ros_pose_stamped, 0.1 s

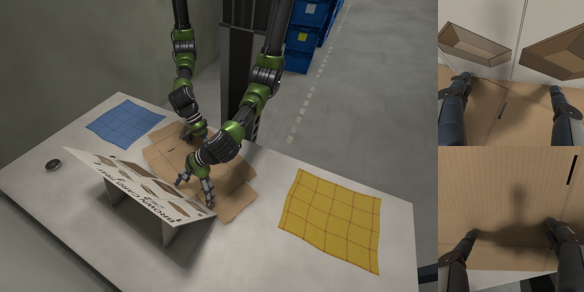R 395 74 29, 0 -2 -100, -14 -99 2, 117, tips 0 -67 147, 12 67 148, -12 67 148. L 586 191 46, 38 0 -93, 4 -100 2, 126, tips 0 75 146, 12 -74 147, -12 -74 147. Base. Camera 818 469 693, -54 -37 -76, -55 83 -2
right_pose: {position: {x: 0.3948, y: 0.0738, z: 0.0294}, orientation: {x: 0.998, y: -0.069, z: 0.002, w: 0.009}}
right_gripper: {position: 0.1173}
right_thumb: {thumb_x: 0.0000, thumb_y: -0.0673, thumb_z: 0.1468}
right_index: {index_x: 0.0115, index_y: 0.0672, index_z: 0.1480}
right_middle: {middle_x: -0.0115, middle_y: 0.0669, middle_z: 0.1477}
left_pose: {position: {x: 0.5859, y: 0.1910, z: 0.0456}, orientation: {x: 0.981, y: 0.022, z: 0.192, w: 0.004}}
left_gripper: {position: 0.1261}
left_thumb: {thumb_x: 0.0000, thumb_y: 0.0754, thumb_z: 0.1458}
left_index: {index_x: 0.0115, index_y: -0.0737, index_z: 0.1471}
left_middle: {middle_x: -0.0115, middle_y: -0.0741, middle_z: 0.1465}
base: {forward: 0.0000, left: 0.0000, turn_left: 0.000}

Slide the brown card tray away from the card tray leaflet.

right_pose: {position: {x: 0.4065, y: 0.0974, z: 0.0297}, orientation: {x: 0.999, y: -0.052, z: 0.000, w: 0.005}}
right_gripper: {position: 0.1125}
right_thumb: {thumb_x: 0.0000, thumb_y: -0.0663, thumb_z: 0.1468}
right_index: {index_x: 0.0115, index_y: 0.0672, index_z: 0.1470}
right_middle: {middle_x: -0.0115, middle_y: 0.0659, middle_z: 0.1477}
left_pose: {position: {x: 0.5859, y: 0.1912, z: 0.0453}, orientation: {x: 0.981, y: 0.022, z: 0.192, w: 0.004}}
left_thumb: {thumb_x: 0.0000, thumb_y: 0.0753, thumb_z: 0.1458}
left_index: {index_x: 0.0115, index_y: -0.0741, index_z: 0.1471}
